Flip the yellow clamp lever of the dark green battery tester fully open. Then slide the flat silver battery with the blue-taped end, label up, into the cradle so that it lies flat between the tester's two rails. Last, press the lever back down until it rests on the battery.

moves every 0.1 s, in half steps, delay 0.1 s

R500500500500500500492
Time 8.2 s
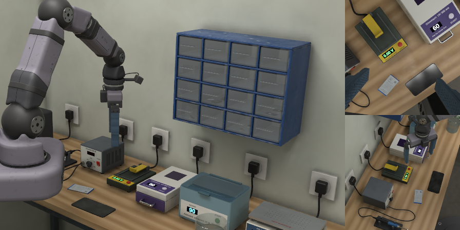C518 R456645627500600501517501402127e424537569

R505508507499494498500
R514520518500486496484
R523536532502476493500
R532548543505464490483
R534558549506458489500
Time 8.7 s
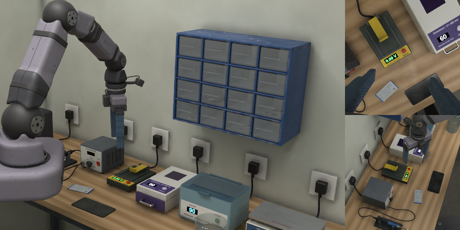C518 R462654635506600503539501408087e427541576

R534562549506458489484
R531566546506458489500
R530568542508458488493
R527570537510458487500
R523572532511460489500
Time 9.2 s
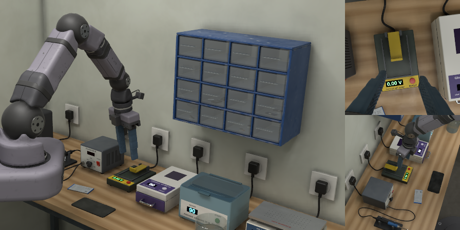C518 R470671646513598512569500428064e433551587

R518562523510466492500
R512546515507476495500
R505526507503486497500
R501510502
hold
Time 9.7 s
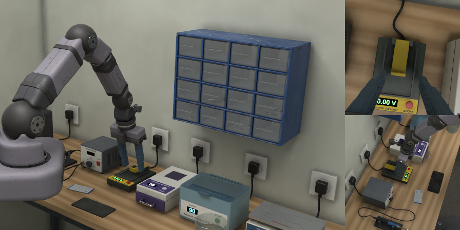C518 R472682650514597519582499443064e436557591

hold
R499500503502500499490
R495500510
R492504518500500500492
R496516517
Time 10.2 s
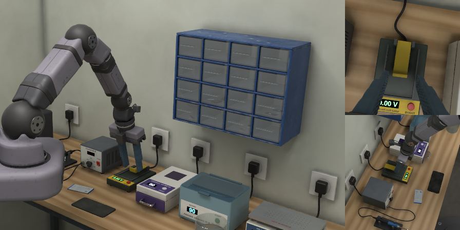C518 R471682652514597520582500443045e436558592

R502524510501500502494
R503520503
R503510501500500500500
hold
hold
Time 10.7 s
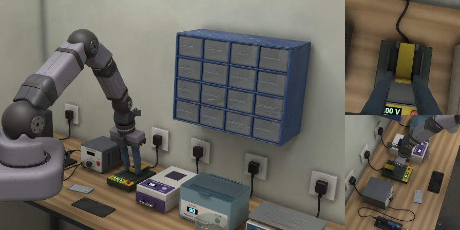C518 R472686653514597520582500443039e437561594

hold
R502500499500500500489
hold
hold
hold
R501494502
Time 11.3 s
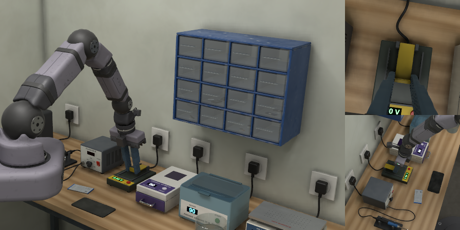C518 R472686653514597520582500443030e437561594

R501482504
R506468509
R510460513
R514460520
R519462527
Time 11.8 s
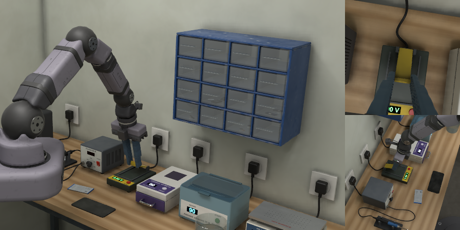C518 R474677656513597520582500443030e436559592

R522468534
R526474539
R527484541
R529492540
R525500537
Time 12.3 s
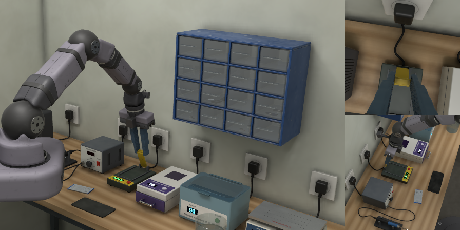C518 R480671665513597519582500443030e439563594

R521504532
R516508524
R510506515
R506506509
hold
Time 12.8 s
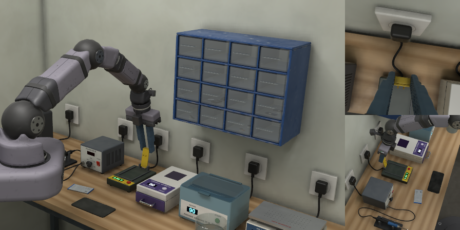C518 R484672670513597520582500443030e441569597

hold
R501504502502500499520
hold
hold
R500500500
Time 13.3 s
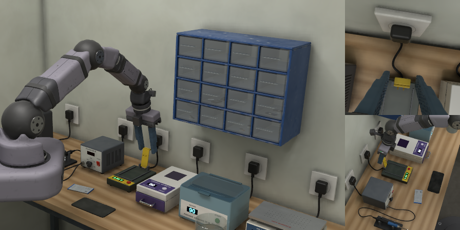C518 R484672671514597520582500443050e441569597

R497498497500500500505
R484496482
R468496468500504500508
R449498453498516501500
R434502447496532501500
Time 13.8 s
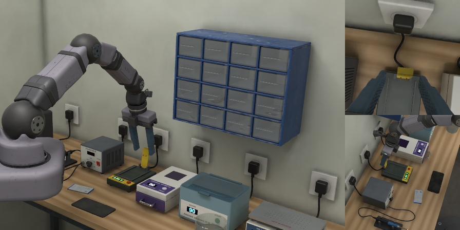C518 R478672664514597519579500439063e437562594

R427506447494544502500
R426510450495552504500
R429512451496556506500
R427514451496556506500
R426518454496556506500
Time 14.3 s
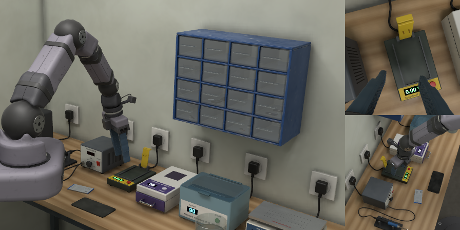C518 R458674651517598508542500409063e426554592

R426520454498556505500
R427522456498556507500
R427524458500556506500
R428530460500556506500
R431536461500554506500
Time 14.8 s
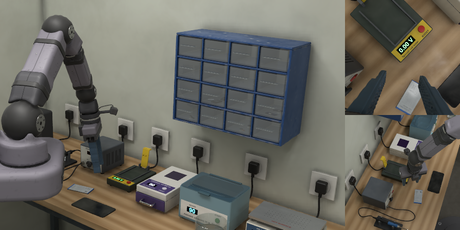C518 R438681639514599499490501400063e418552592

R439544464500548506500
R447548469500538504500
R465542482499522503500
R484532491501508502500
R495518498
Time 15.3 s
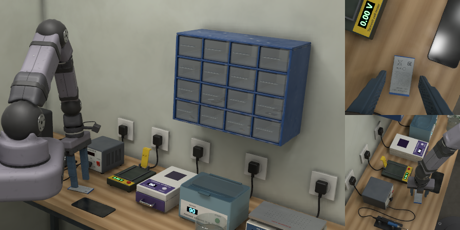C518 R426692632510599496462500407063e414556597

hold
hold
hold
R501510504500500500494
R502518506500500500490
R501516504
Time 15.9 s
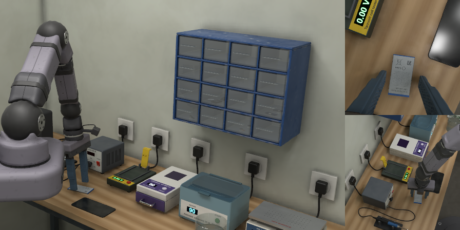C518 R426695633510599496463500407053e414558599

R501510502500500500488
hold
R500500500
R502486499
R507470502500496500500
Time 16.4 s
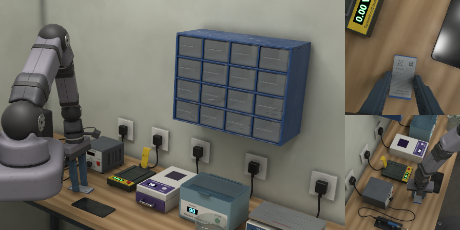C518 R426695633510599496463500407043e414558599

R519456505501482502500
R532450511501466502500
R545454517501454502500
R553464520500448504500
R557474520500446504500
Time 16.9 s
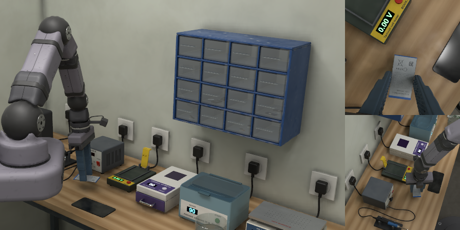C518 R434684636509600499490500401043e419552592

R561482523500444504500
R561488523499444503500
R562492525499446503500
R562496525499446503500
R562500525499444503500
